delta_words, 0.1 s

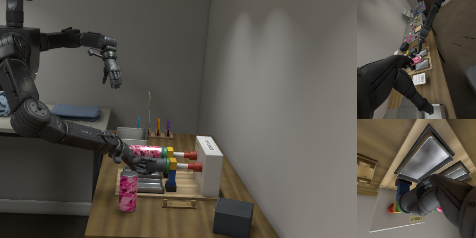R -49 521 1526, 99 0 11, -5 87 49, 41, tips 12 14 104, 17 66 105, 3 68 105, -11 62 102, -23 62 92. L -286 294 1904, -4 100 -1, -50 -1 87, 81, tips 12 21 98, 18 -99 98, 3 -100 100, -11 -100 96, -23 -96 80. Base. Camera 624, 2 22 98, 100 -9 0

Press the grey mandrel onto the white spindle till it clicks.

R right 1 tipaway 0 close 13t499500500i500499500m500499500r500499500l500500500 L right 1 down 1t500500500i500500500m500500500r500500500l499499500 B500500500
